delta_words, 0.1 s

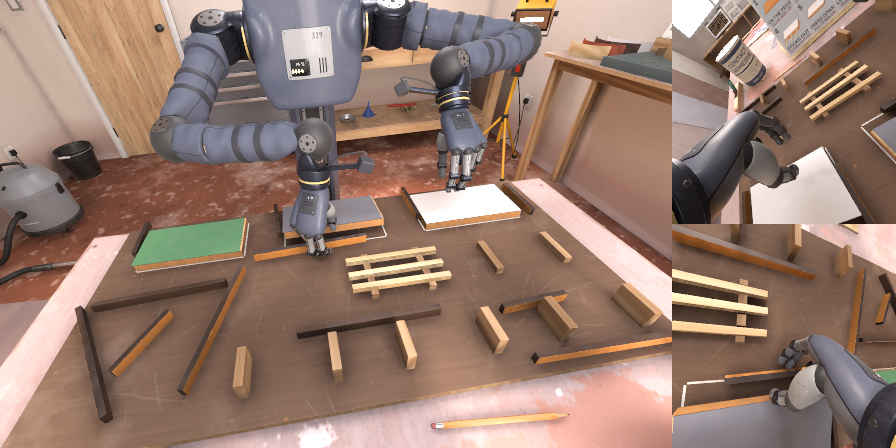R -45 443 503, 17 90 39, -37 43 -83, 39, tips 14 20 125, 23 74 125, 6 73 125, -10 40 66, -21 39 59. L 216 348 565, -1 100 0, -15 0 99, 39, tips 15 -20 125, 24 -74 126, 7 -74 126, -10 -40 66, -21 -39 60. Base. Camera 482, -4 63 78, 100 6 0

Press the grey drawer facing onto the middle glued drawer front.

R down 1 away 2 open 1t499498500i500499500m500500500r500500500l500500500 L right 0 open 1t500501500i500500500r500500500l500500499 B500500500
